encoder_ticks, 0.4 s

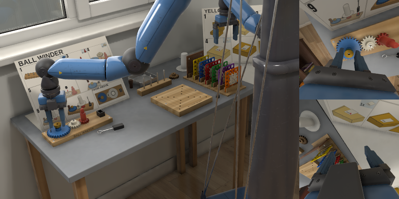R joints -5 22 93 0 -115 5, 550 -177 164, 0 0 -100, 0 -100 0, 94. L joints 68 26 69 -1 -94 102, 273 689 63, -1 1 -100, -18 -98 -1, 35. Torso joints 697. Base. Camera -1037 717 776, 85 -26 -45, -33 -94 -7
1995,2293,3111,2048,740,2101,94,2816,2340,2830,2041,978,3209,35,697,0,0,2048

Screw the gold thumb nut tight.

1995,2293,3111,2048,740,2101,94,2816,2340,2832,2040,976,3209,3,697,0,0,2048
